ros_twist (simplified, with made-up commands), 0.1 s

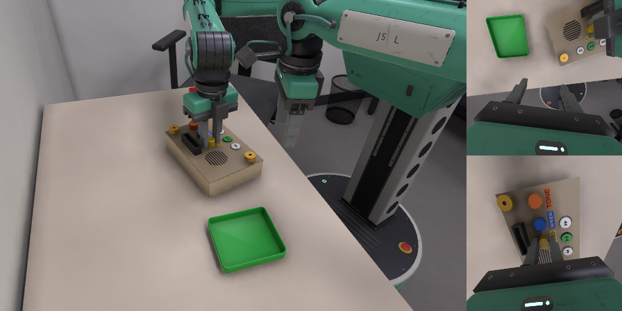R 593 -109 65, 1 0 -100, -100 -2 -1, 22. L 526 52 171, 0 0 -100, -51 -86 0, 70. Base. Camera 902 397 506, -46 -62 -63, -83 56 6

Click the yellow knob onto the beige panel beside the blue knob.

right_twist: {linear: {x: 0.000, y: -0.002, z: -0.052}, angular: {x: 0.00, y: 0.00, z: 0.00}}
right_gripper: {position: 0.000}
left_twist: {linear: {x: 0.000, y: 0.000, z: 0.000}, angular: {x: 0.00, y: 0.00, z: 0.00}}
left_gripper: {position: 0.070}
cmd_vel: {linear: {x: 0.000, y: 0.000}, angular: {z: 0.00}}
